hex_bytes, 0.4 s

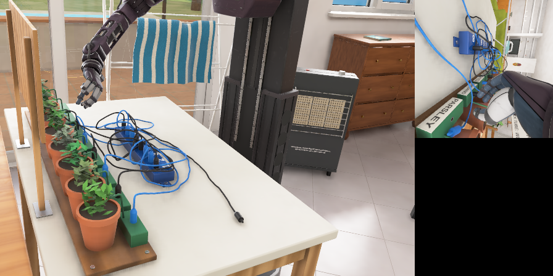R -357 442 1201, -45 67 -59, 76 -5 -64, 18, tips 12 24 104, 20 55 106, 5 55 105, -8 34 56, -18 33 50. Base. Camera 536, 4 40 92, 100 -9 0

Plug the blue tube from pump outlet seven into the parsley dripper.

8238E77ED840B7080FC49800800800800800800800800800800800800800800800800800800
